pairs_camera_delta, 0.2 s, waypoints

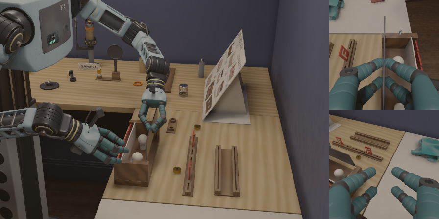R -126 115 1324, 77 41 49, 32 42 -85, 24, tips 19 -20 131, 19 20 131, -19 20 131, -19 -20 131. L -43 61 1585, -8 95 -32, -99 -5 10, 0, tips 18 6 130, 19 -7 131, -19 -7 131, -19 6 131. Base. Camera 895, 1 -90 -44

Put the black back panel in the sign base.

R: position x=+1 y=+0 z=+1 rotation rx=-0.2 ry=+0.0 rz=-0.1 grip=+1 thumb thumb_x=+0 thumb_y=+0 thumb_z=+0 index index_x=+0 index_y=+0 index_z=+0 middle middle_x=+0 middle_y=+0 middle_z=+0 ring ring_x=+0 ring_y=+0 ring_z=+0 | L: position x=+0 y=+4 z=+2 rotation rx=-0.5 ry=-0.1 rz=+0.2 thumb thumb_x=+0 thumb_y=-12 thumb_z=-6 index index_x=+0 index_y=+22 index_z=-13 middle middle_x=+0 middle_y=+24 middle_z=-14 ring ring_x=+0 ring_y=-24 ring_z=-14 | base forward=+0 left=+0 turn_left=+0.1
